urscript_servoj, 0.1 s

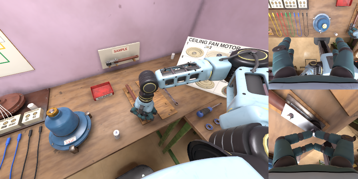R joints 103 62 -113 132 92 -75 -151, 339 -182 41, -6 7 -100, -77 -64 1, 3, tips 19 -9 109, 19 11 108, -19 7 108, -19 -6 108. L joints 161 31 -130 70 -38 115 -61, 412 241 459, 0 0 -100, 0 -100 0, 112, tips 19 66 131, 19 -66 131, -19 -66 131, -19 66 131. Torso joints 618. Base. Head -25 47. Camera 125 -34 518, 62 -29 -73, -42 -91 0
servoj([1.7913, 1.0752, -1.9674, 2.3059, 1.5977, -1.3097, -2.6419]) # right
rq_move(247) # right
set_thumb([0.019, -0.009, 0.109]) # right
set_index([0.019, 0.011, 0.108]) # right
set_middle([-0.019, 0.007, 0.108]) # right
set_ring([-0.019, -0.006, 0.108]) # right
servoj([2.8047, 0.5331, -2.2726, 1.2254, -0.6672, 2.0030, -1.0560]) # left
rq_move(0) # left
set_thumb([0.019, 0.066, 0.131]) # left
set_index([0.019, -0.066, 0.131]) # left
set_middle([-0.019, -0.066, 0.131]) # left
set_ring([-0.019, 0.066, 0.131]) # left
set_torso([0.618])
set_base([0.000, 0.000, 0.0000])
set_head([-0.4364, 0.8205])

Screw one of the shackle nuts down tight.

servoj([1.7767, 1.0813, -1.9570, 2.3045, 1.5693, -1.2847, -2.2496]) # right
rq_move(255) # right
set_thumb([0.019, -0.006, 0.107]) # right
set_index([0.019, 0.006, 0.105]) # right
set_middle([-0.019, 0.004, 0.106]) # right
set_ring([-0.019, -0.004, 0.107]) # right
servoj([2.8041, 0.5321, -2.2724, 1.2237, -0.6672, 2.0034, -1.0565]) # left
set_base([0.000, 0.000, -0.0001])
